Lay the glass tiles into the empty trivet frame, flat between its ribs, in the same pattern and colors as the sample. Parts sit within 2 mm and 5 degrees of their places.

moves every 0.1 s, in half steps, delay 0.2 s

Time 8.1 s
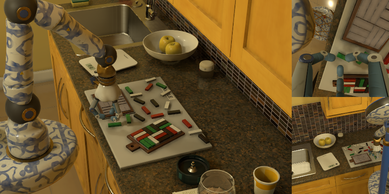C534 R465759604500600500598500518028t500478633i519511632m481511632e409643579

R500504500
hold
hold
hold
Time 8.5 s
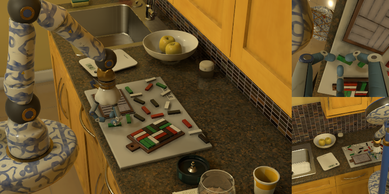C534 R465762604500600500598500518028t500478633i519511632m481511632e411643580

R503510495500502500500
R508522491
R506524494
R501518498
R500512500
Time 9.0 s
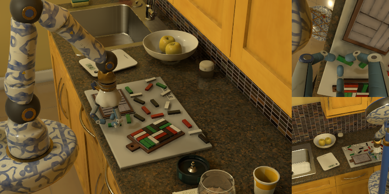C534 R466764603500600500599500517028t500478633i519511632m481511632e413644582

R500508500
R500504500
hold
Ri500500501
